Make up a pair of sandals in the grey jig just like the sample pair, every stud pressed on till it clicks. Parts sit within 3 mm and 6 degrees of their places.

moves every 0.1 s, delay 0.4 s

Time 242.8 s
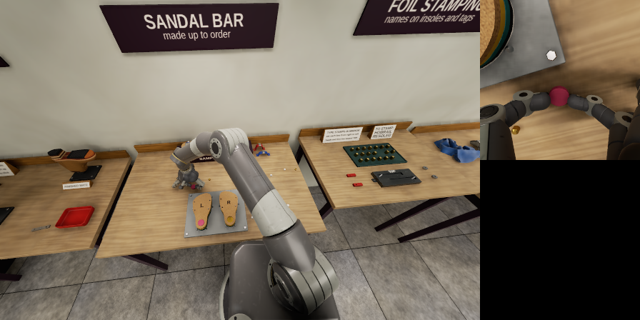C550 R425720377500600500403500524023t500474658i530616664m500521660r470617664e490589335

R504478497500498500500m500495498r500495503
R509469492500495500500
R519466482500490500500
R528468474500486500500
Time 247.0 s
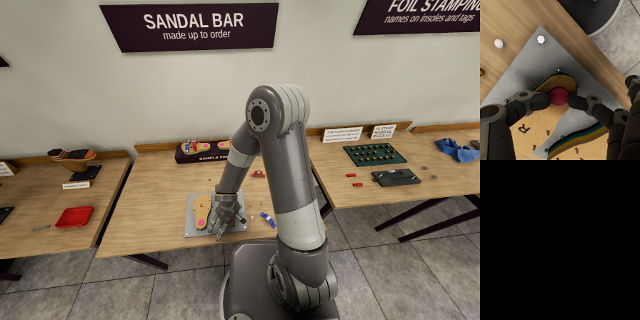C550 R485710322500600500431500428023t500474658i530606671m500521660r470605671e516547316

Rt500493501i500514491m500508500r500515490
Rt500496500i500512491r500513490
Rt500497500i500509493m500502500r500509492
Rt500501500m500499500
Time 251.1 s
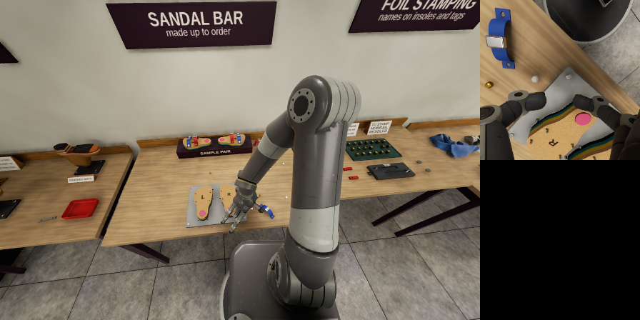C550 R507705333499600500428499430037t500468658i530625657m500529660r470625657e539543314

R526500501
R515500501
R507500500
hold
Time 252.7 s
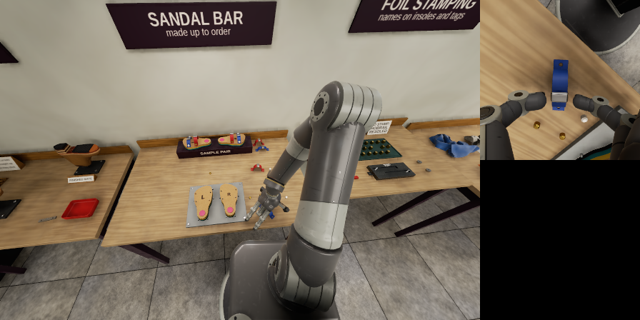C550 R536714338500600500425500433037t500468658i530625657m500529660r470625657e551549319

Rm500495500
Rt500505500
Rt500503500m500495500
Rt500503500m500495500
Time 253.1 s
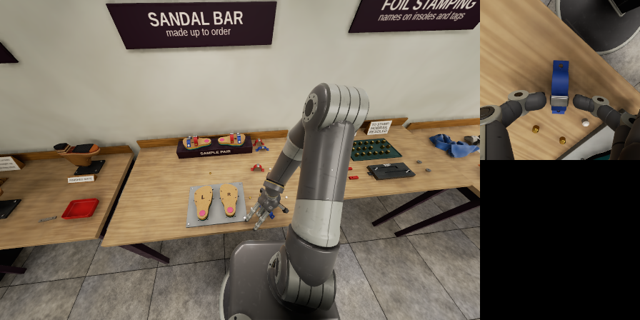C550 R536716338500600500425500433037t500468658i530625657m500529660r470625657e548550321

hold
Rt500498500m500500501
Rt500500499i500498502m500498499r500498502
Rt500502498i500493506m500495497r500494505
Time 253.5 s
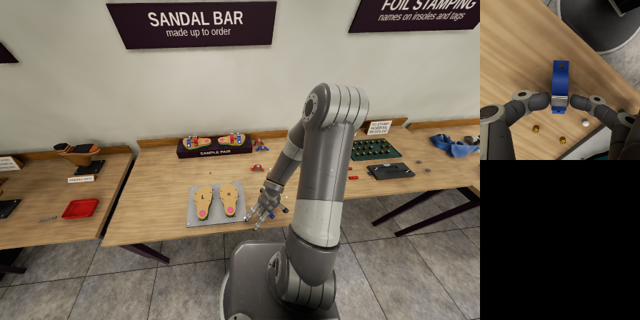C550 R536716338500600500425500433027t500473658i530625657m500524660r470625657e548550321

Ri500493506r500493506
Rt500504499i500492506m500494498r500492506
Ri500492506m500495499r500492506
Ri500492506r500492506
Ri500492505r500492505
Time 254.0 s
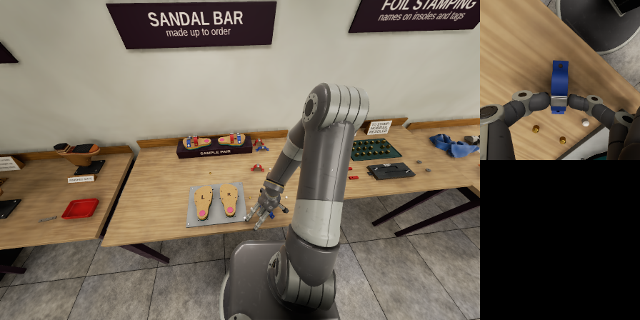C550 R536716337500600500425500434024t500474657i530621660m500521659r470621660e548550321

Ri500492505m500494498r500492505
R500499500i500492505r500492505
R500494500i500492505r500492505
R500488500500501500500i500492505r500492505
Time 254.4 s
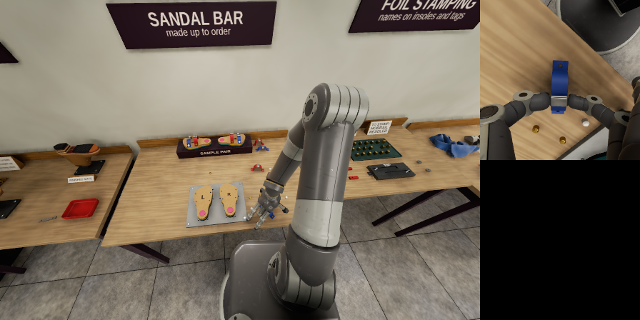C550 R536716338500600500425500433023t500474657i530611668m500521660r470611668e548550321

R496478502500503500500i500494503r500492504
R490469505500507501500
R478466512500515501500
R466468518499523500500i500497501r500498501
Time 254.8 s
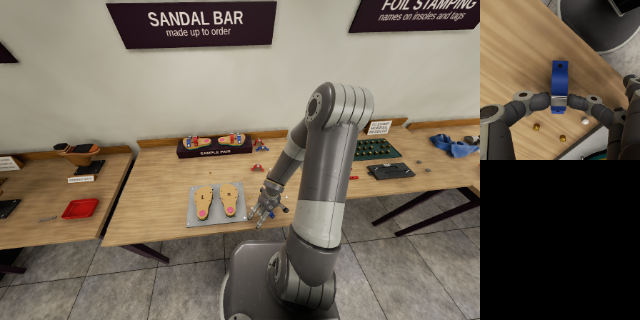C550 R536713338500600500425501434023t500474657i530601674m500520660r470601673e550548318

R456472521499528500500
R452477519500531501500
R450481514500534501500
R448484510500536501500
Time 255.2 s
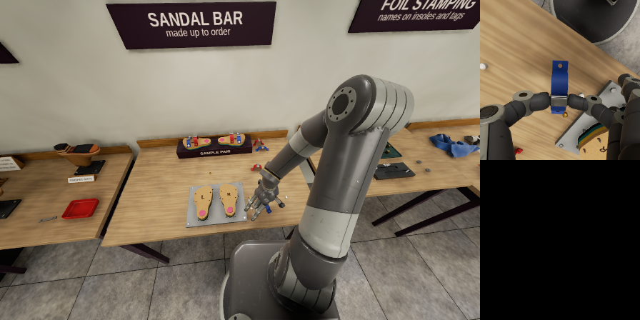C549 R526699343500600500412500452023t500474657i530597676m500520660r470596676e553541308

R446487507500538501500
R446490504500540501500
R446493507500540501500
R447495511500539501500
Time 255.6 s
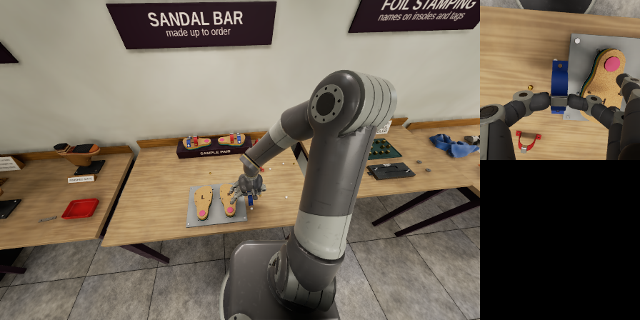C550 R507691349500600500400500495023t500474657i530595676m500520660r470595676e544539307

R446497514500538501500
R446499514500538501500
R447500514500538501500e466515509
R448502514501537500500e466517508
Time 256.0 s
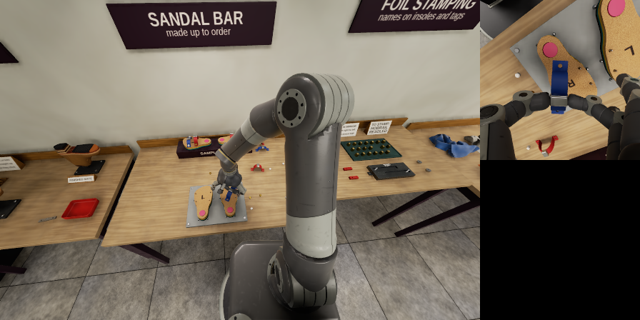C549 R484687352500600501415499553023t500474657i530595676m500520660r470595676e529539308

R455508512501532500500e467518507
R465513509501525501500
R480515505501514501500
R493513503501505501500
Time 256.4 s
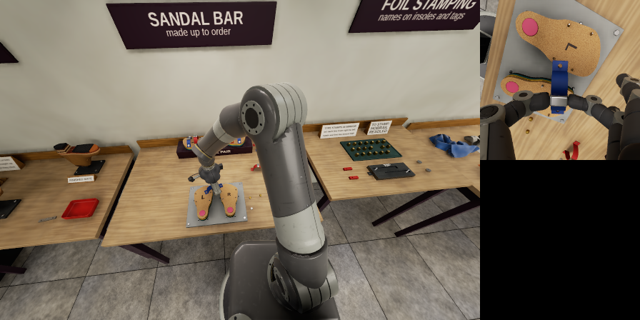C550 R460686358500600500459500591023t500474657i530595676m500520660r470595676e513545312

R499507501
R501502500
hold
hold
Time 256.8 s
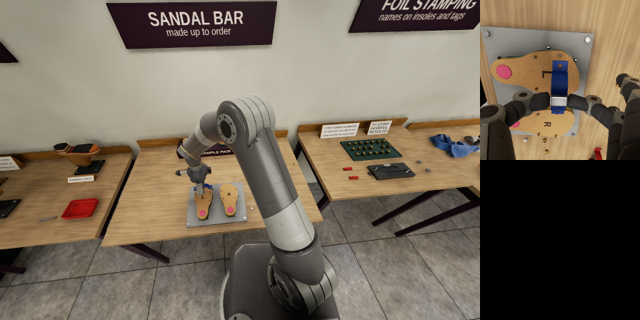C550 R447692361500600501489499599023t500474657i530595676m500520660r470595676e501553315

R498505499
R495511498
R495515498
R497516499
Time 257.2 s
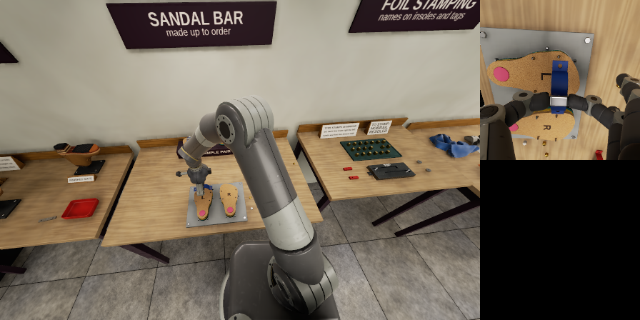C550 R447693362500600501490499599023t500474657i530595676m500520660r470595676e500554316

R499513499
R500508499
R500506499
R500507499
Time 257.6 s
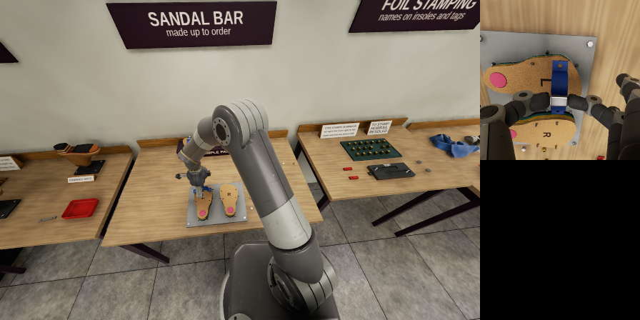C550 R445698361500600501490499599023t500474657i530595676m500520660r470595676e498556317

R500507500
R500506500
R500503500
hold
